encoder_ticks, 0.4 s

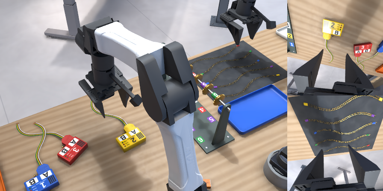R joints 0 22 79 77 88 3, 399 -291 118, 6 4 -100, 6 100 4, 75. L joints 1 19 82 74 89 -2, 397 292 121, 10 -2 -99, 5 100 -2, 68. Camera -134 586 757, 57 -43 -70, -61 -79 -1
2048,2293,2943,2920,3049,2087,75,2058,2259,2978,2889,3057,2026,68

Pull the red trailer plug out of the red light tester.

2048,2293,2943,2920,3049,2087,75,1970,2259,3006,2863,3070,2172,68
